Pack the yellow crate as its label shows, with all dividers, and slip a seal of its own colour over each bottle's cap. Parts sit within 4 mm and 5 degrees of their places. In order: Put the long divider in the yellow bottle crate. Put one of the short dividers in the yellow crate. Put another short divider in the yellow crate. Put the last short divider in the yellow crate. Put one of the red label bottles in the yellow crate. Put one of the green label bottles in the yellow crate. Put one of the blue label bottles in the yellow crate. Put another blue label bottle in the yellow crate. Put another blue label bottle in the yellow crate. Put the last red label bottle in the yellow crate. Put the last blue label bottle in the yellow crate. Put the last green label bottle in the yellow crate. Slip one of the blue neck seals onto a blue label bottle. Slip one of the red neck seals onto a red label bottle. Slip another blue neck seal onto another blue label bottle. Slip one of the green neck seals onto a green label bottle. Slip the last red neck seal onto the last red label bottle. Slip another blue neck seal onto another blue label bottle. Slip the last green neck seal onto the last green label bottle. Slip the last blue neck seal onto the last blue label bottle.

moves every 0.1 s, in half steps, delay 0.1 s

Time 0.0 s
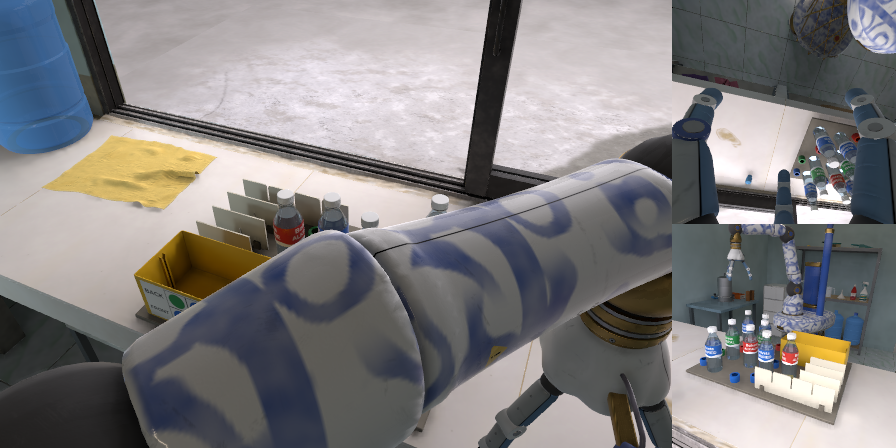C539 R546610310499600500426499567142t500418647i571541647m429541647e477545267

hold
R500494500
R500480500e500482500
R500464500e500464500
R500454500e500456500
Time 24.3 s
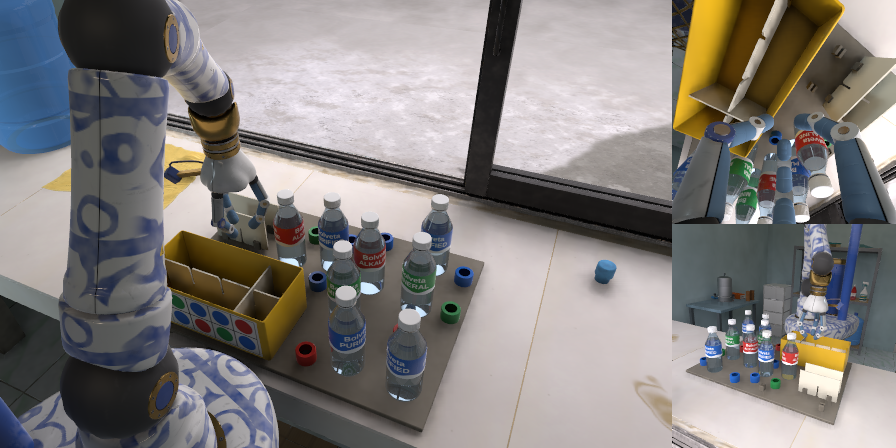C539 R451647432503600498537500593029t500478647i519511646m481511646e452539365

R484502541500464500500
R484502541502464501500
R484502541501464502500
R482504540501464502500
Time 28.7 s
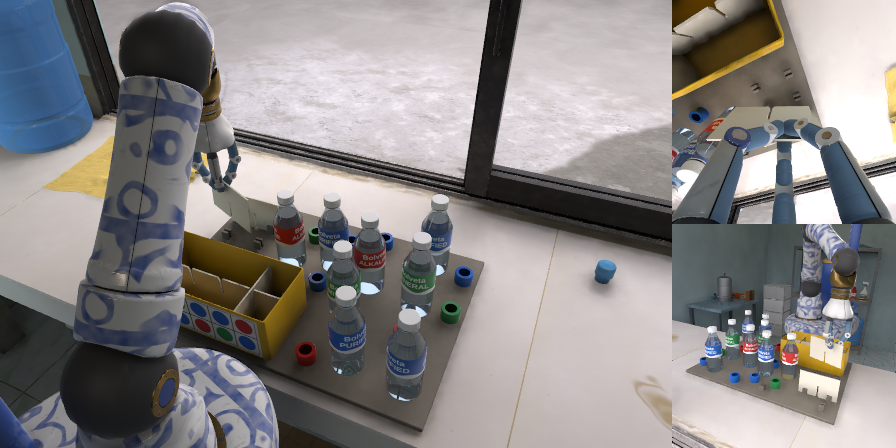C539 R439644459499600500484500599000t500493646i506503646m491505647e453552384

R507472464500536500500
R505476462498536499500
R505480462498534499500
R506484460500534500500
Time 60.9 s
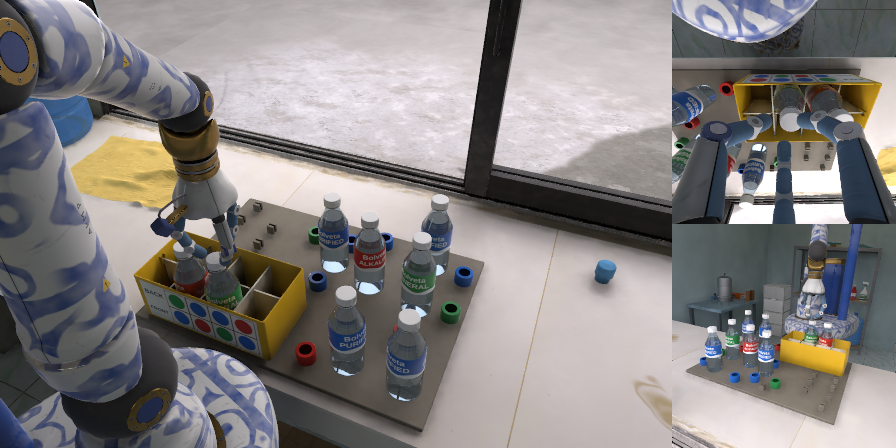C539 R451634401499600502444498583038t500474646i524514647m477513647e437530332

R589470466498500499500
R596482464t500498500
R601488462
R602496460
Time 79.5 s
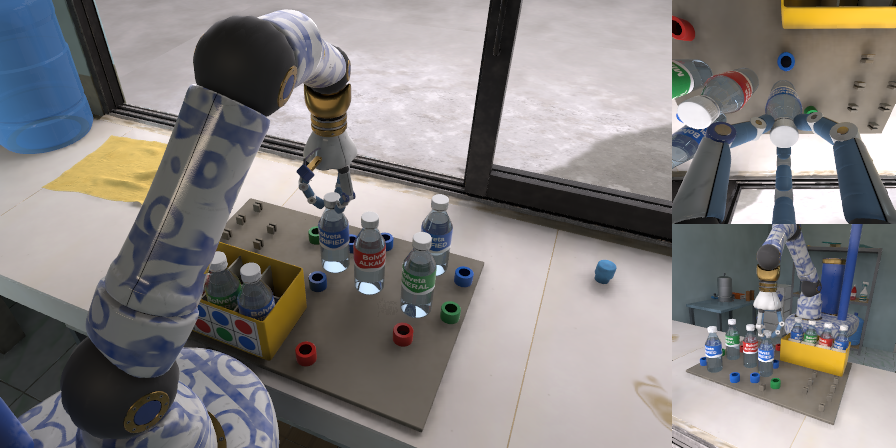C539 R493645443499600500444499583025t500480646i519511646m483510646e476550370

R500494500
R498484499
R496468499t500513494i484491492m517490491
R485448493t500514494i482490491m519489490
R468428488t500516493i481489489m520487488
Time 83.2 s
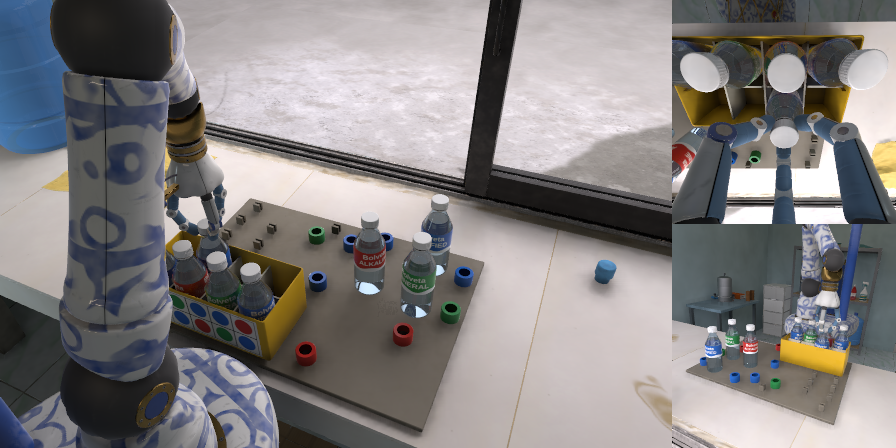C539 R439643425500600500444500583025t500480646i518511646m483509646e453536358

hold
R500504500t500512495i485492493m516490492
Rt500504499i495497498m506497498
Rt500499500i501500500m499500500
R500498500t500499500i501501500m499501500
R501480498t500498500i501501500m499501500
R504462499t500498500i502501500m498501500
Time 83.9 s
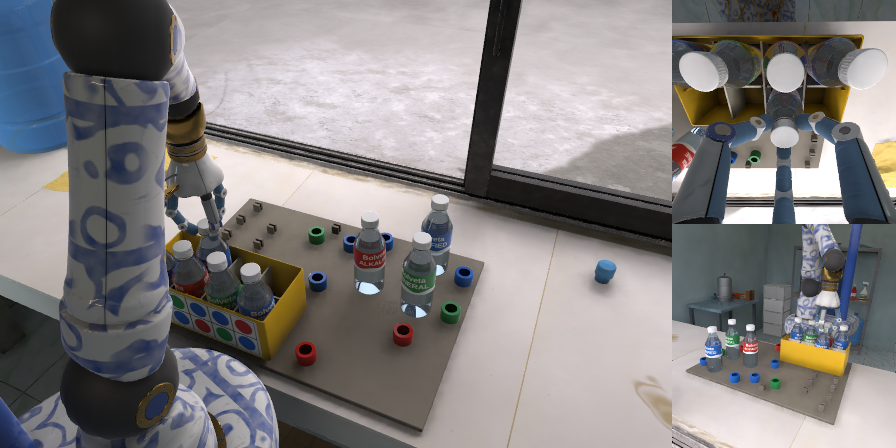C539 R439643425500600500444500583029t500478647i520512646m481511647e453536358

R521450500t500494500i505503500m494503500
R544450501t500491500i508505500m492505500
R570458502i506503500
R587470503
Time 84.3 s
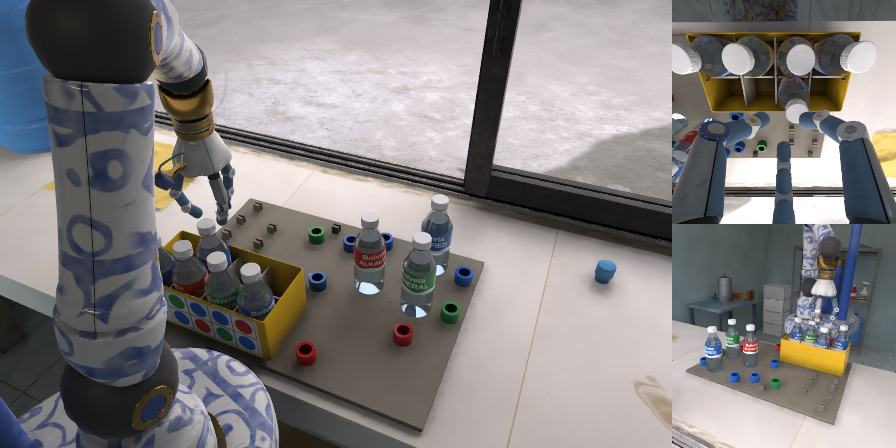C539 R448632425500600500444500583045t500470647i527516646m474515647e452534351

R595478504
R595484504
R598490502
R599494503
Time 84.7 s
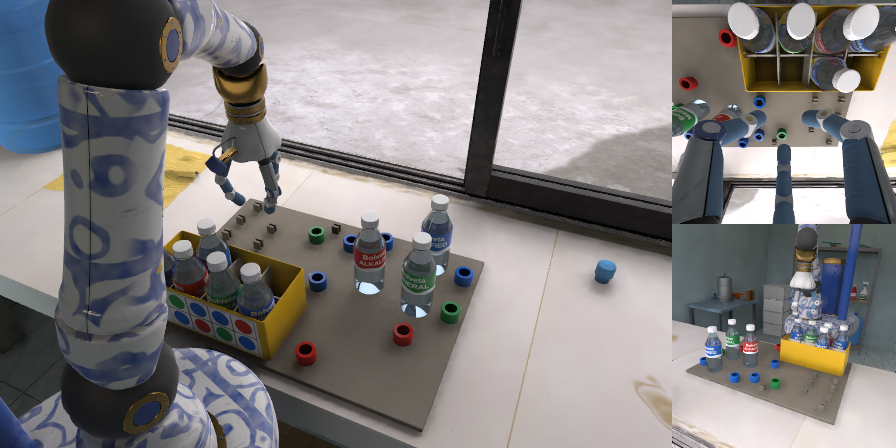C539 R469628426500600500444499583047t500468647i528516646m473516647e457535351

R599496505
R597498504
R596502502500500500500
R598508502
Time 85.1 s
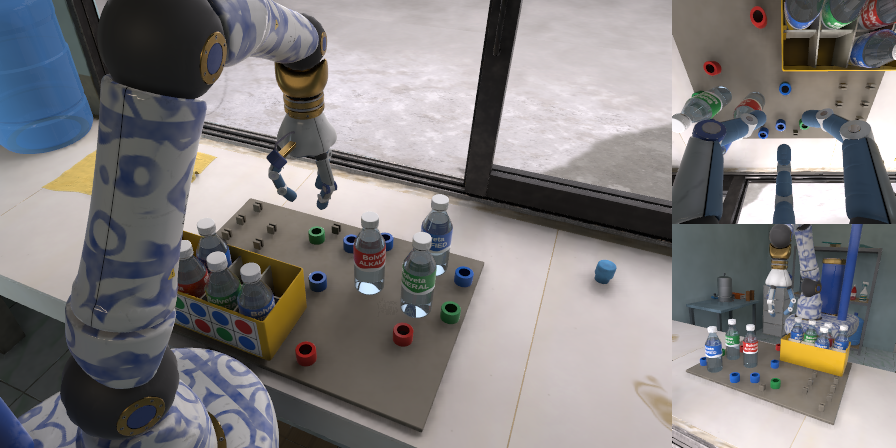C539 R490628427499600500444499583047t500468647i528516646m473516647e466538354

R591516502
R582522504
R558526503
R535526500
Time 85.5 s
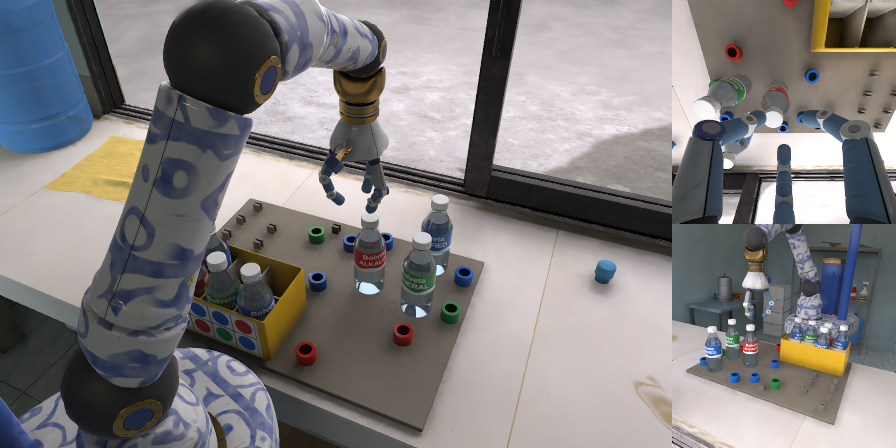C539 R507632428499600500444499583047t500468647i528516646m473516647e474542357

R515516500
hold
R500500500
hold
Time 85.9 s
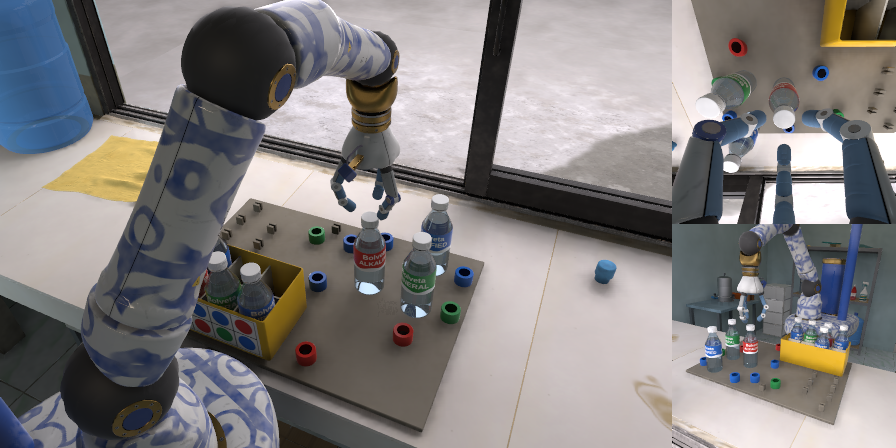C539 R510635428499600500444499583047t500468647i528516646m473516647e477544358

R500502500t500503500i498499500m503498499
R499516502t500505500i496498501m505497500
R499532502t500505500m505497500
R500540500t500505500i496498500m504497500
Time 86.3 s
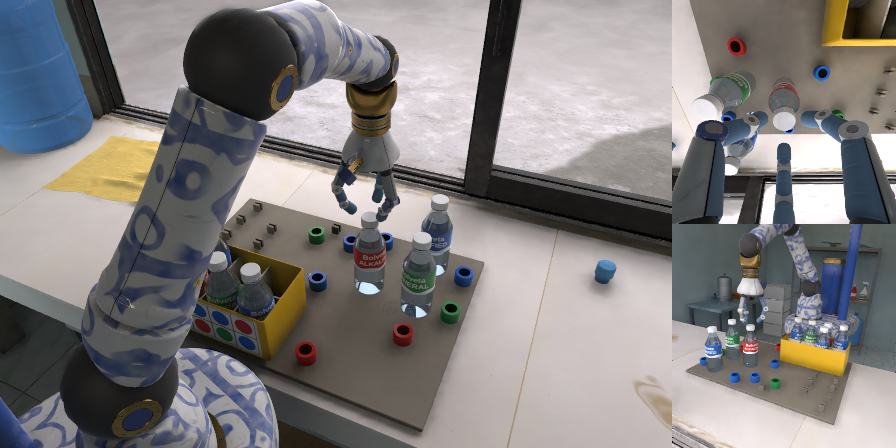C539 R510638428499600500444499583040t500473647i525515647m476514647e478545359

R501540498t500505500i495497500m505497500
R500528500t500505500i495497500m505497500
R500514500t500505500i495497500m505497500
Rt500505500i495497500m505497500
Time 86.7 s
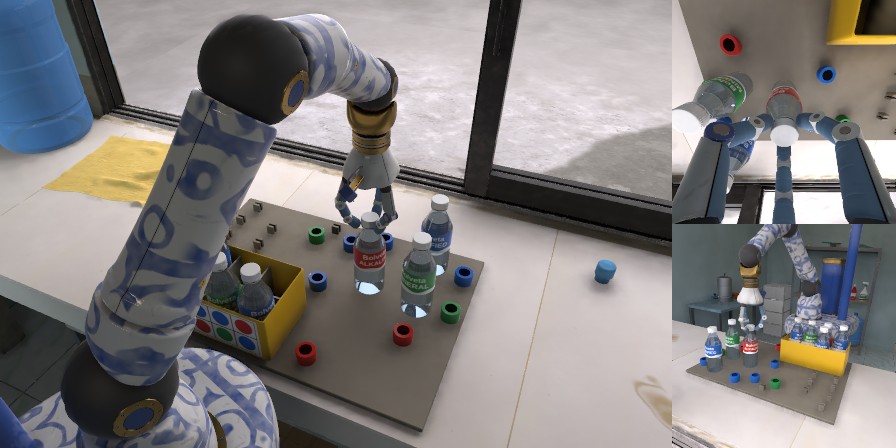C539 R510644428499600500444499583030t500478647i520512647m481511647e480547360

Rt500501499i498499499m501499499
Rt500506497i491495496m509495496
Rt500512494i484490491m517491491
Rt500517492i479487488m522488487
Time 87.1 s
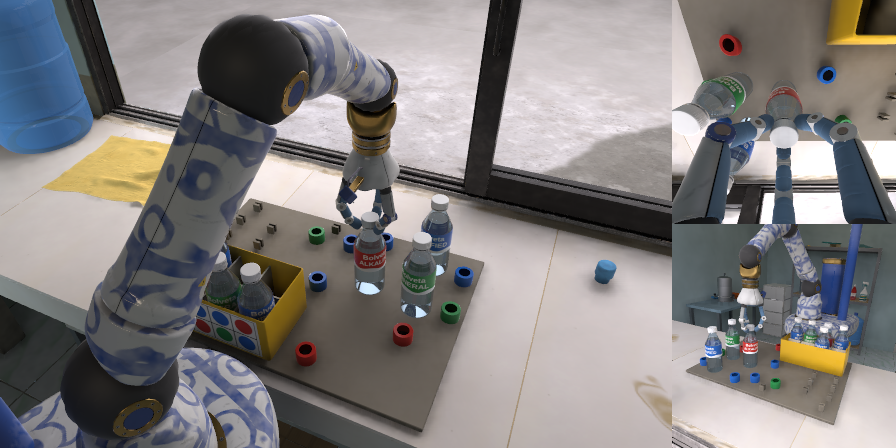C539 R510645428499600500444499583026t500479646i519511647m482510647e480547360

R500496500m521489488
R500490500m520489488
R498474499
R492456498
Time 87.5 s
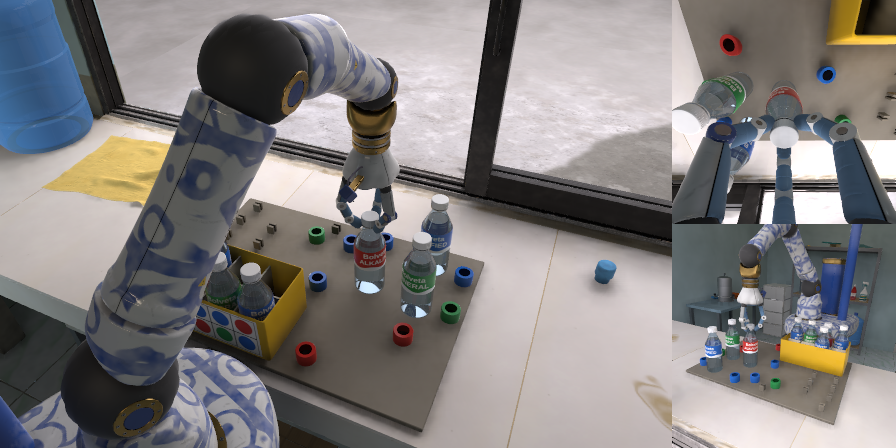C539 R510643428499600500444499583025t500480646i518511646m483509646e479546360

R480434492
R465422483
R448420478
R435428472
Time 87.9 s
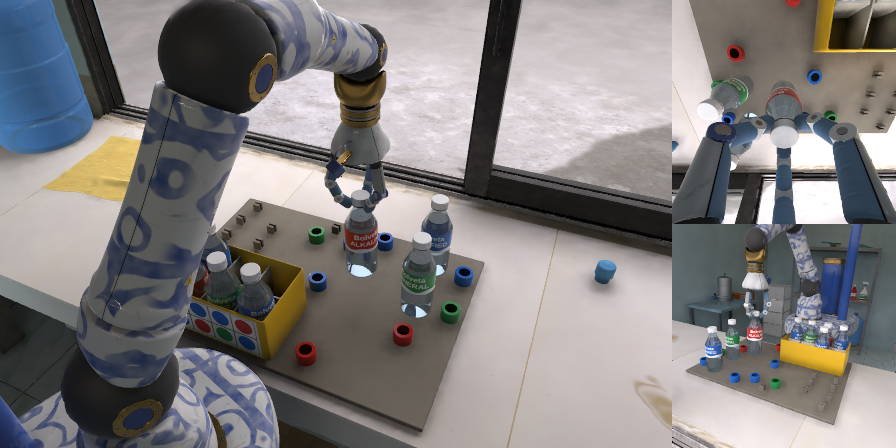C539 R502627425500600501444499583025t500480646i518511646m484509646e470540354

R426438469
R420446468
R418454467
R414462466
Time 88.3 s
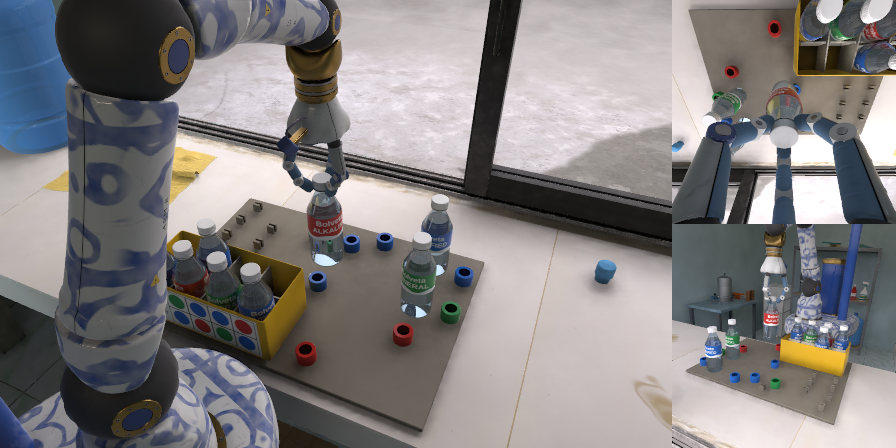C539 R486616418500600501444499583025t500480646i518511646m484509646e456533344

R418474467
R428490470
R446508478
R469518486
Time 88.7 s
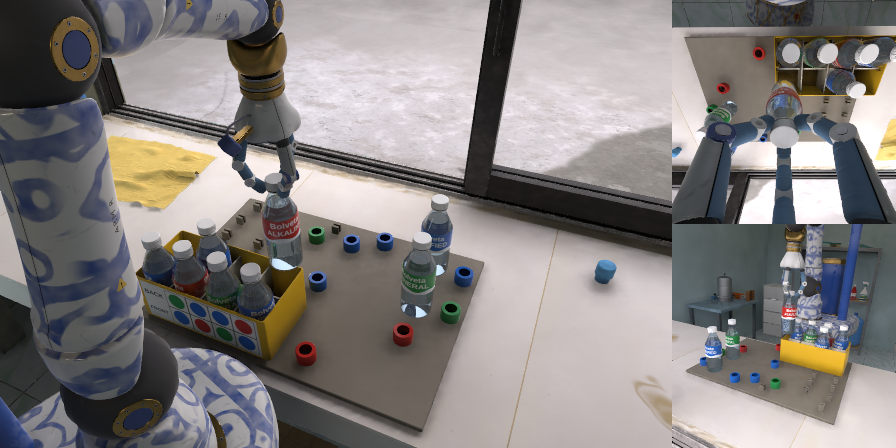C539 R471613412500600501444500583025t500480646i518511646m484509646e445531338

R487514494
hold
hold
hold
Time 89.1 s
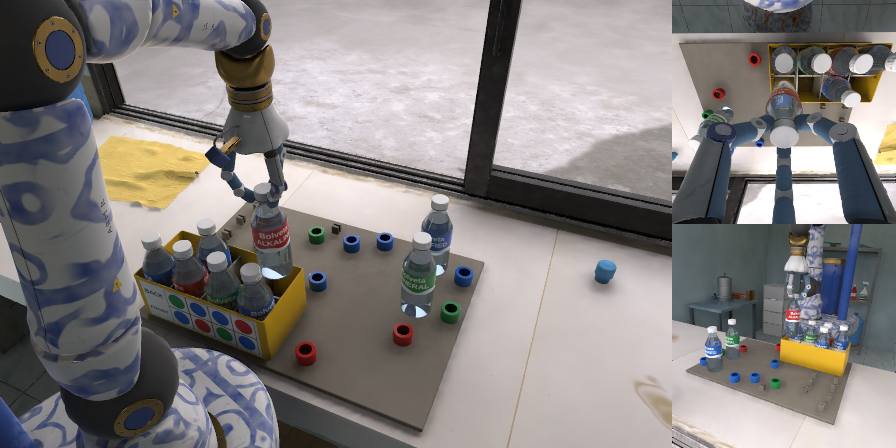C539 R469616411500600500444500583025t500480646i518511646m484509646e443531337

R502516501
R502534501m519488489
R500544500
R500552500
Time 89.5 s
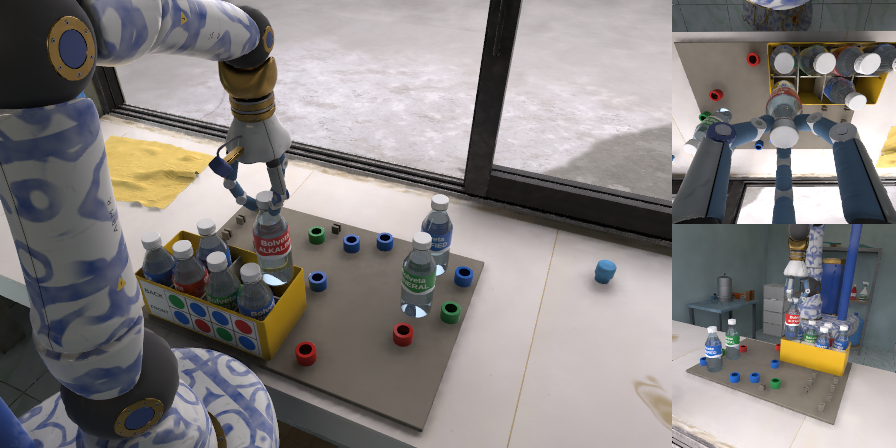C539 R469621411500600500444500583025t500480646i518511646m483509646e444531338

R500566500
R500576500
R500566500
R501548498
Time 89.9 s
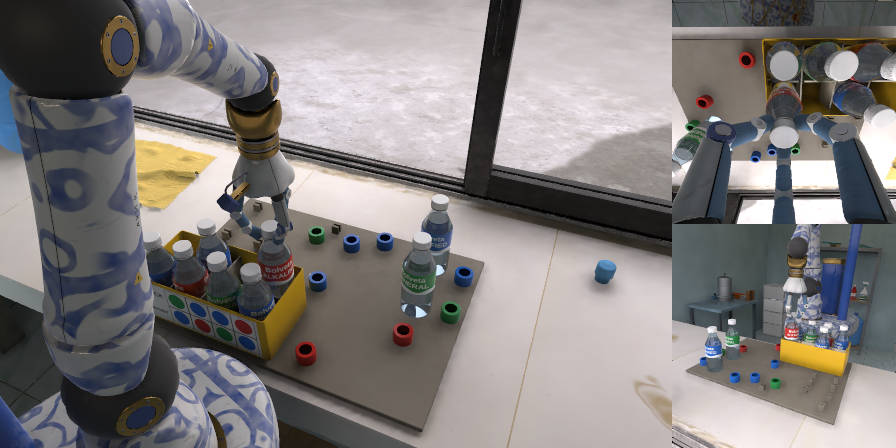C539 R469636411499600500444500583024t500479646i518511646m483509646e450532342

R501530498
R501518498
R500508500
R498502499
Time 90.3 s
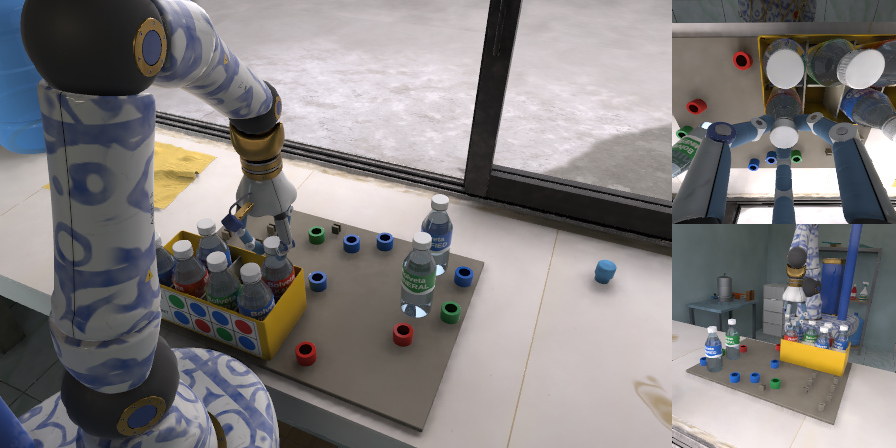C539 R469643411500600500444500583024t500479646i518511646m483509646e454533346

R498502499
R500502500
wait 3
R500504500t500508497i490493495m510494495
Rt500499500i499500500m501500500
Ri501500500m499500500
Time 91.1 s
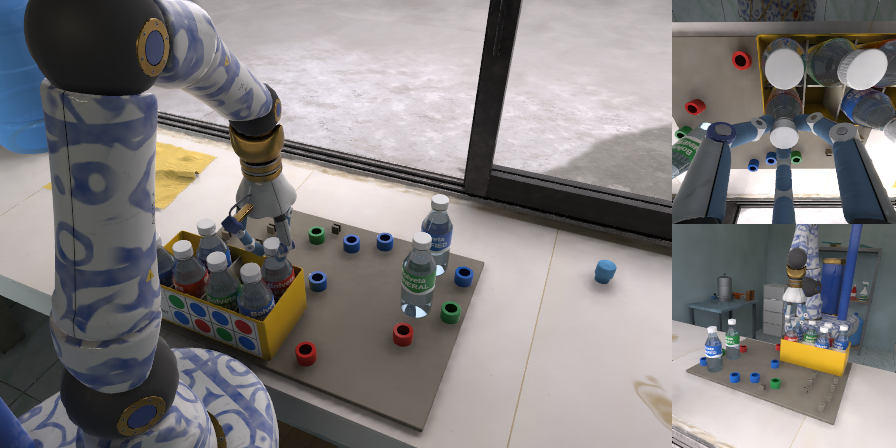C539 R469644411500600500444500583027t500478646i519511647m482510647e455533346

R500498500t500498500i501501500m499501500
R501478498t500498500i502501500m498501500
R504456501t500498500i502501500
R524448509t500492500i507504500m492505500
R552450520m492505500
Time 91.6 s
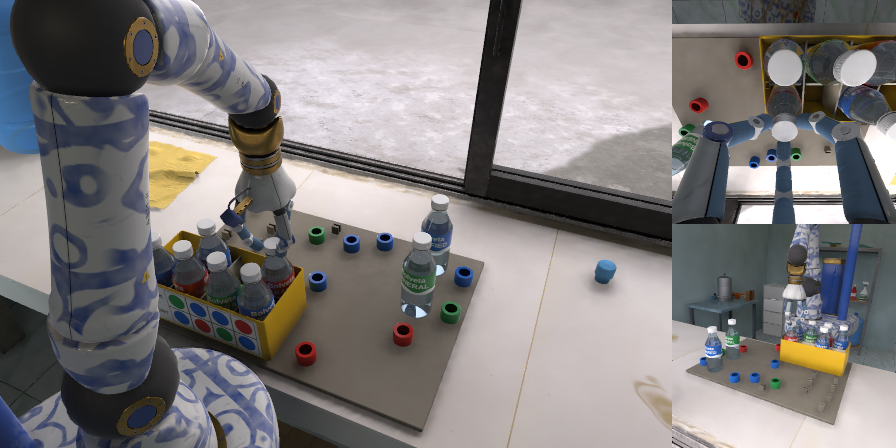C539 R469639411500600500444499583031t500476646i521512647m481511647e452533344

R577462529t500494500
R588472533e558516524
R596480535
R600486536
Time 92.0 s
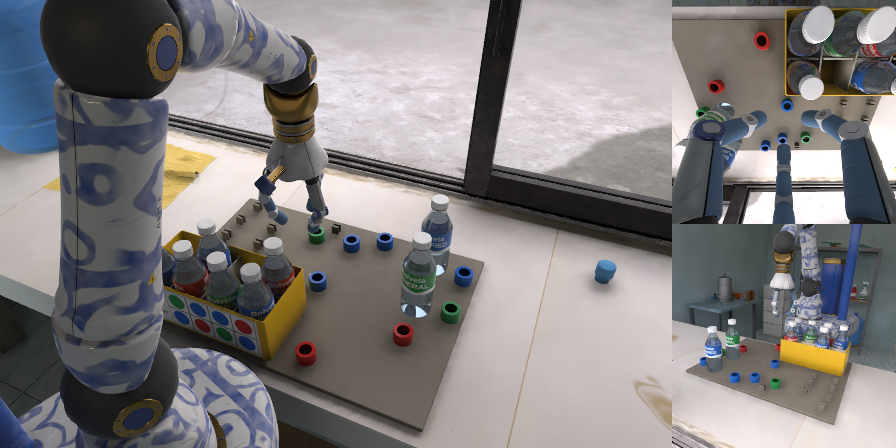C539 R484630417499600500444499583046t500469646i527516647m473515647e459534347

R597490538
R597494538
R597498538
R597500538
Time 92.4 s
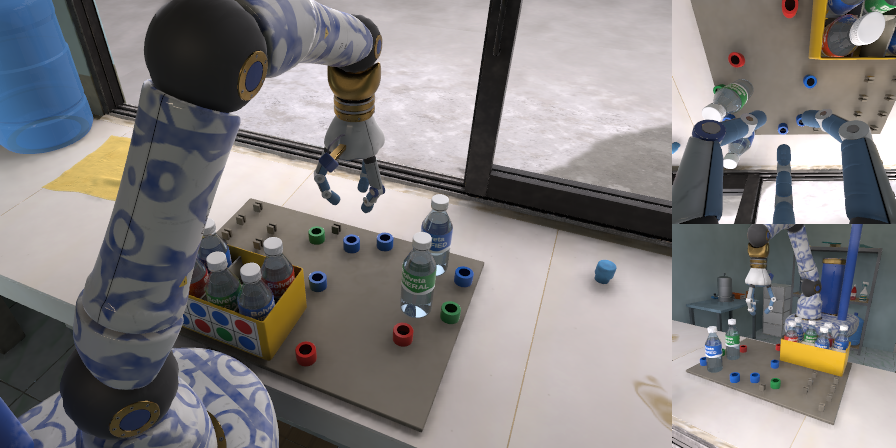C539 R506628425499600500444499583047t500469646i527516647m473516647e474541354

R597502538
R597506540
R593514538
R586522534
